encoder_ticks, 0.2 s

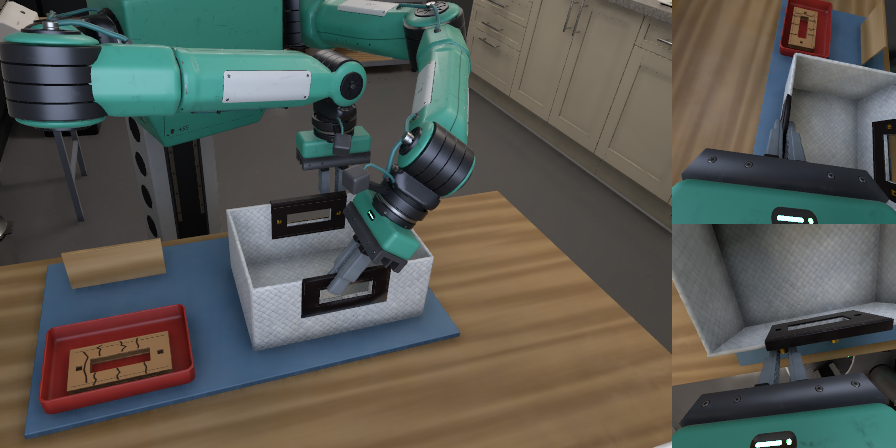R joints 106 18 -101 106 -80 81 -71, 504 9 97, 5 -1 -100, -37 -93 -1, 13. L joints 100 3 -106 56 -41 68 -70, 679 -127 111, -21 -54 -82, -93 36 0, 5. Torso joints 543. Camera 1080 -487 590, -61 54 -58, 63 77 5
3249,2247,905,3254,1135,2970,1235,13,3180,2086,845,2682,1583,2820,1257,5,543

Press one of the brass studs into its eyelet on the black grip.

3247,2249,904,3244,1134,2972,1224,0,3180,2086,844,2682,1582,2820,1257,0,543
